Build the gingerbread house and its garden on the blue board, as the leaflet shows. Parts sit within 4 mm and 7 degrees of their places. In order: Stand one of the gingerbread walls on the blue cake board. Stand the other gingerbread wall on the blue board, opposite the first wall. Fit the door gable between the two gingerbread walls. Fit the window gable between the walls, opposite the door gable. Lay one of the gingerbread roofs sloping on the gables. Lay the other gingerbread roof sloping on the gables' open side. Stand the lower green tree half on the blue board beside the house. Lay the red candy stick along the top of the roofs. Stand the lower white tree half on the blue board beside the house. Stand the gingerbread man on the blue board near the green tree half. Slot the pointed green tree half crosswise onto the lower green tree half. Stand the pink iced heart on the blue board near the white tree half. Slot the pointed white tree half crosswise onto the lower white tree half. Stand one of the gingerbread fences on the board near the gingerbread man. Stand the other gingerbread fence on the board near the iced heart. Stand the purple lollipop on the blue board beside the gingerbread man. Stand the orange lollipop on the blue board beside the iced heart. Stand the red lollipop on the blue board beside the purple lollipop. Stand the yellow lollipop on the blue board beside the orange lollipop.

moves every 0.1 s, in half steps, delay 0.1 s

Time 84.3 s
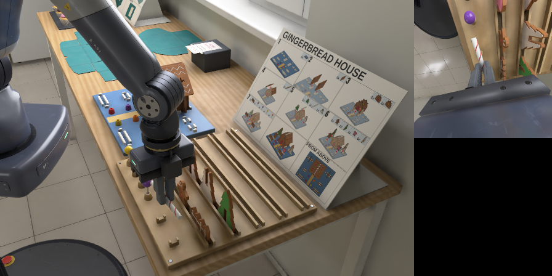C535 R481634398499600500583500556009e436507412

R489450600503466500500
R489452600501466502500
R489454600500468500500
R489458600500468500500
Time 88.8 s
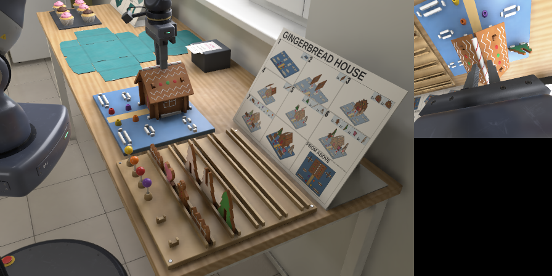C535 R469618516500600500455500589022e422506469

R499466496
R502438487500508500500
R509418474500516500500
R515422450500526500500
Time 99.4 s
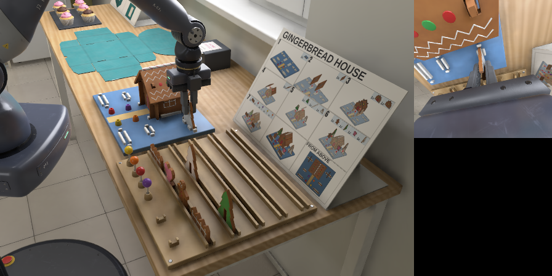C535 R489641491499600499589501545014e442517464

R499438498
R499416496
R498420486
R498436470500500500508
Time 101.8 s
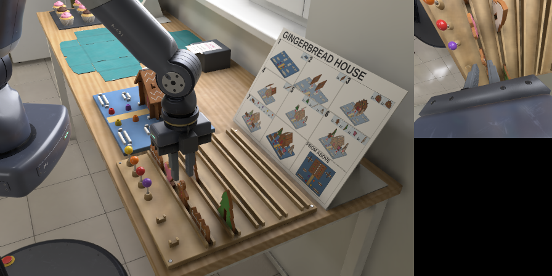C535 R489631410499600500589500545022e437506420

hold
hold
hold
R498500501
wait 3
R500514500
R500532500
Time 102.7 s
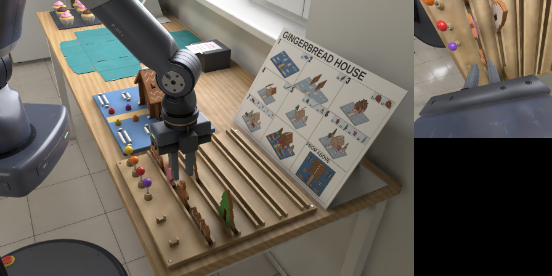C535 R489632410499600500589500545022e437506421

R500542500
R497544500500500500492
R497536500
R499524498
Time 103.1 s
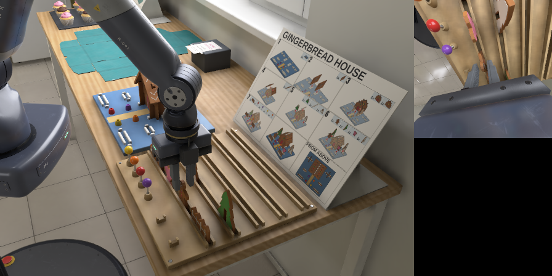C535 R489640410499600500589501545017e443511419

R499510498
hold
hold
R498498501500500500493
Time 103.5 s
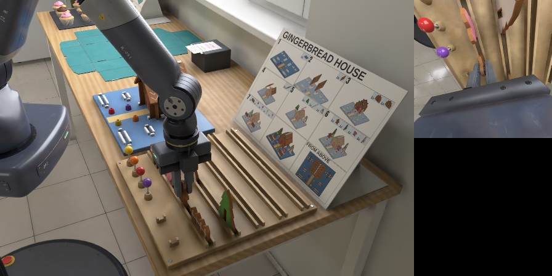C535 R489643410499600500589501545014e445513419

hold
hold
R499500498
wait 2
R499490498
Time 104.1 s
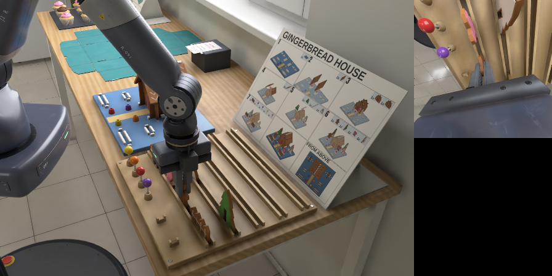C535 R489643410499600500589501545007e445513419

R499476498
R500456500
R497438503
R494426511
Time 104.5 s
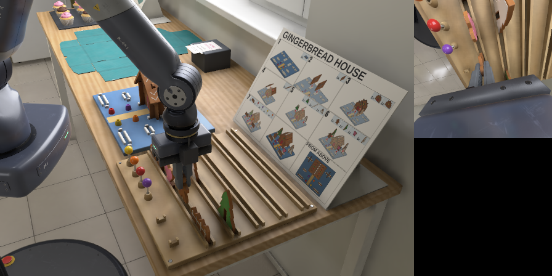C535 R489636410499600500589501545007e442510420

R487422525
R480422547
R470428566
R462438581
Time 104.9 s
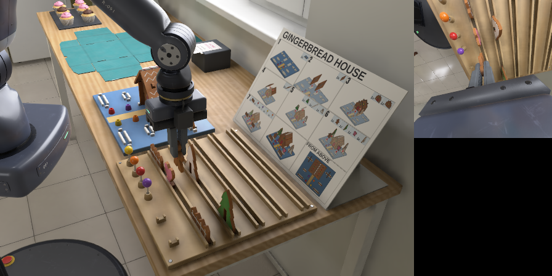C535 R486620418499600500589501545007e429501424

R460446588
R461456589
R461464589
R461470592
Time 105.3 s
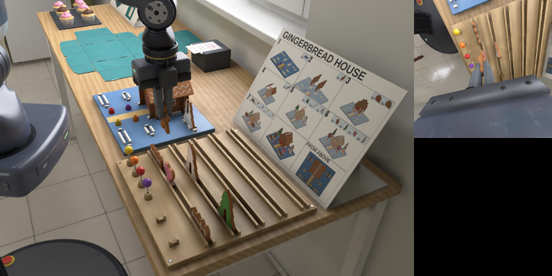C535 R477609437499600500589501545007e415494432

R461476592
R461482589
R460488591
R460492591
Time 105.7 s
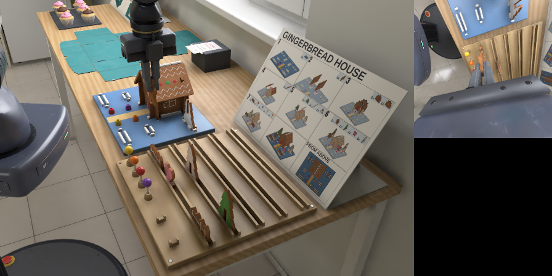C535 R469604457499600499589501545007e407492437

R462496591
R462500591
R461506592
R460512591
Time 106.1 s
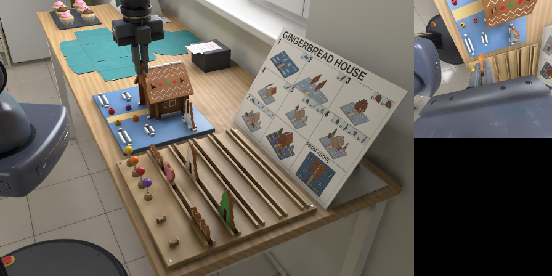C535 R460603477499600499589501545007e404492442

R461518589
R462522591
R462530591
R461538592
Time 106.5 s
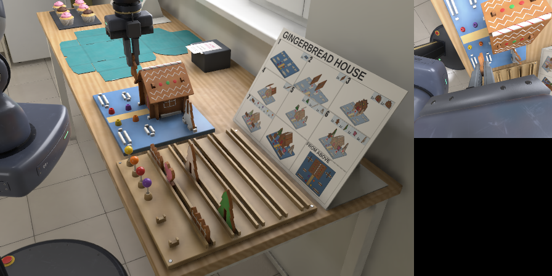C535 R451607497499600499589501545007e405493450

R462544591
R462546591
R461552589
R464564581
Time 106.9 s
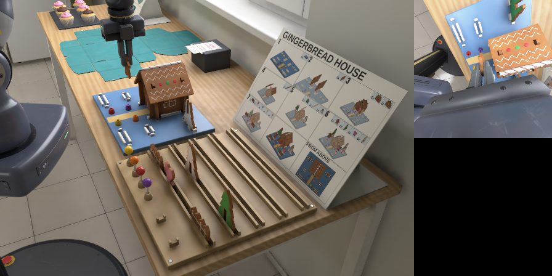C535 R443617517499600499589501545007e409499464

R471574567
R478564548
R488544529
R495520512
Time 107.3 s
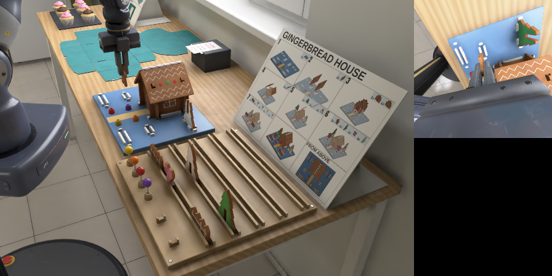C535 R437631530499600499589501545007e411508480

hold
R500500497502500499500
R500500497
hold
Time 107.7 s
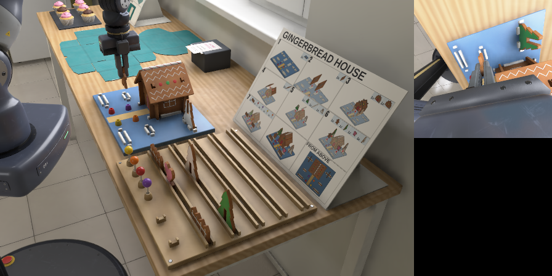C535 R437633531500600500589500545007e411509482

hold
hold
R502498499
R503498497
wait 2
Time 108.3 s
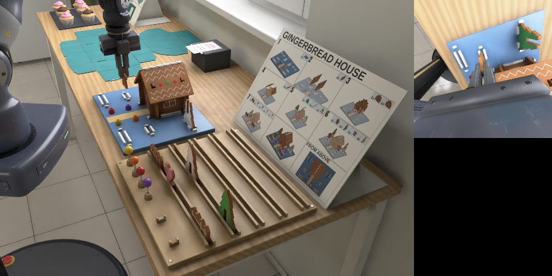C535 R437633531500600500589500545007e412509482

hold
R497510497
R496524498
R497528500
R500526500
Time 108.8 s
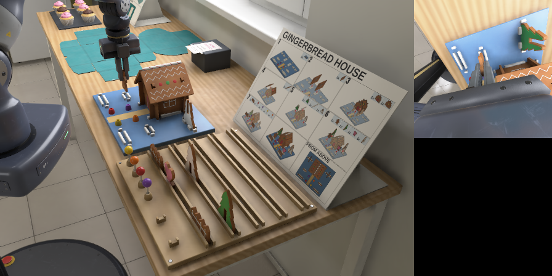C535 R437636531500600500589500545007e412510483

R502520499
R500516497
R499512498
R499512498
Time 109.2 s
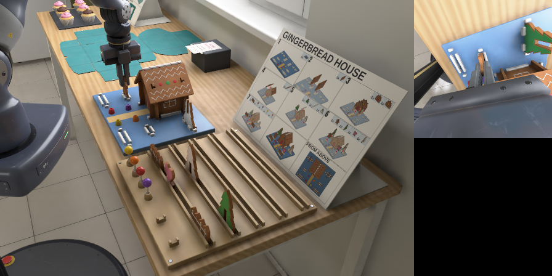C535 R437641531500600500589500545007e414513486

R499510498
R500508497501500502507
hold
hold
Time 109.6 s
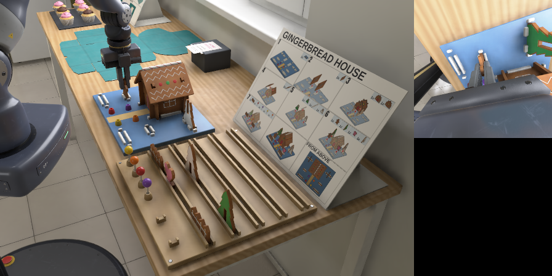C535 R437643531499600500589501545013e414514487

hold
hold
R499500498
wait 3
R500484500
R502468499
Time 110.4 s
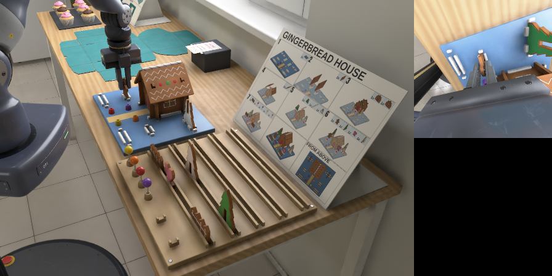C535 R437643531499600500589501545014e415515487

R500448497
R500434494
R505420488
R512416474500500500508
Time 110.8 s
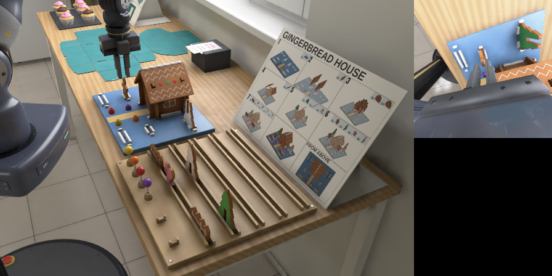C535 R437631530499600500589500545014e412509481

R525420452
R538428430
R544442417
R547454411
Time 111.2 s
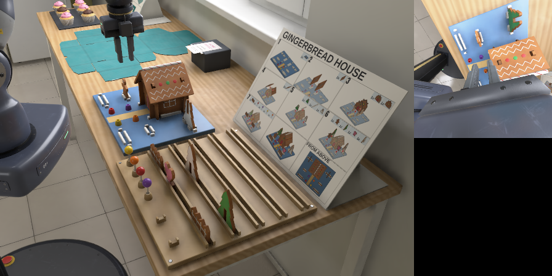C535 R443614519499600501589500545022e408500467

R550464409
R550474409
R549484407
R549490407
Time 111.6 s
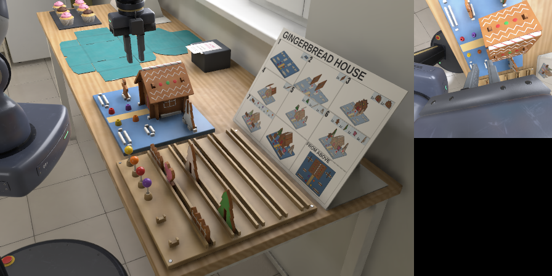C535 R454607500499600501589501545022e407495454

R550496409499500498500
R549500410
R550506409
R550510409
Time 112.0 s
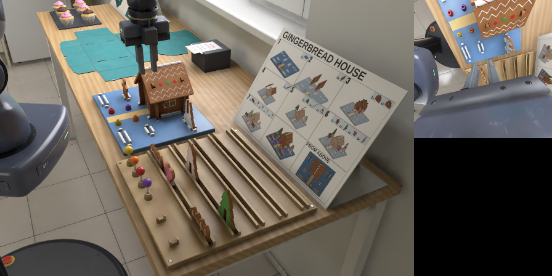C535 R465606480499600501589500545022e409494446

R549514407
R549514410
R549516410
R550518409
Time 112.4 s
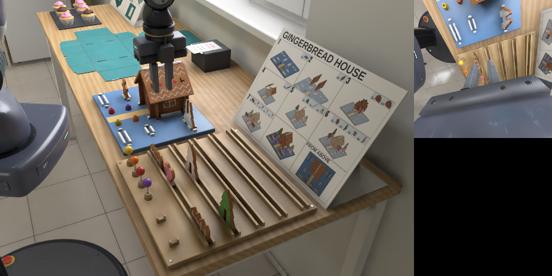C535 R476609460499600501589500545022e414495441

R549518410
R550520409
R549522410
R549522410497500500500
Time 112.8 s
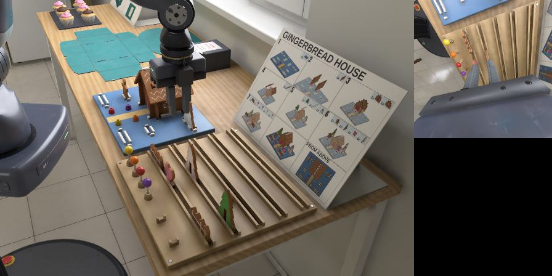C535 R487614441499600501589500545022e423498435

R549520410
R549520410499500498500
R547520411
R549520410
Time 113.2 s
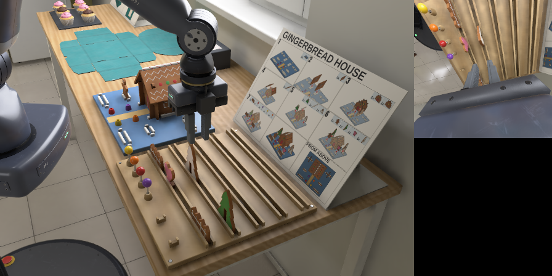C535 R498618421499600501589500545022e433503428

R547518411
R546518413
R544516419
R536514432
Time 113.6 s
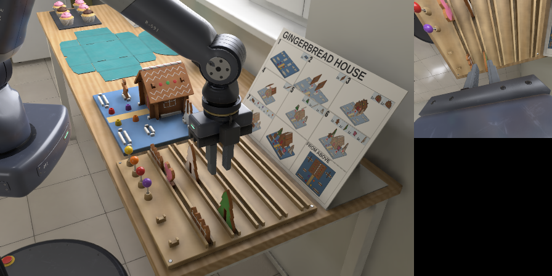C535 R509623402499600501589500545022e443511418

R525510452
R515506471
R505502488
hold
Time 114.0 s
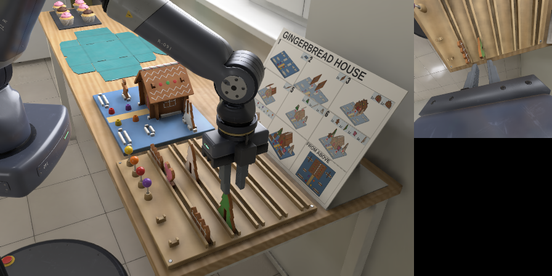C535 R514625393499600501589500545022e448517412

hold
hold
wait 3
R497498503
hold
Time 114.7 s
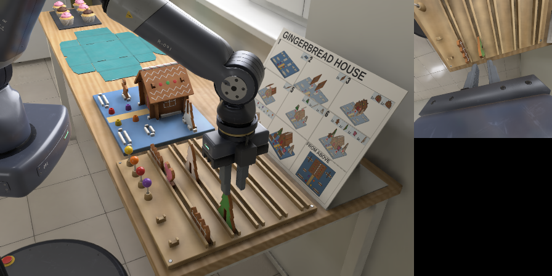C535 R514625392500600500589500545022e448517412

hold
hold
R499512498
R499526498
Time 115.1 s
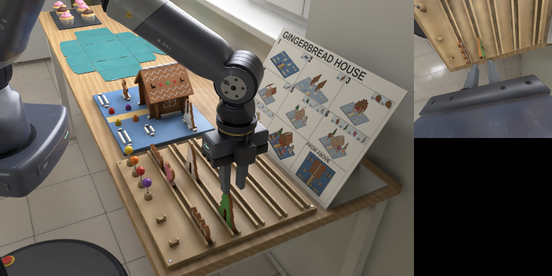C535 R514625393500600500589500545022e448517412

R499542498
R497550500
R497548500
R499538498500500500492
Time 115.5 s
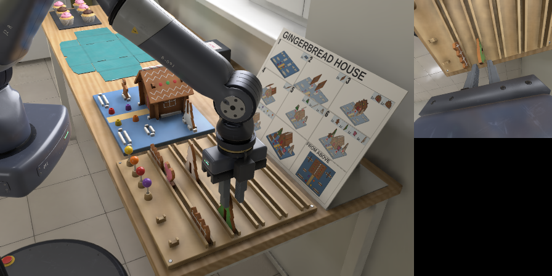C535 R514635393499600500589500545022e451521411

R499526498
R497516500
R498506501
hold
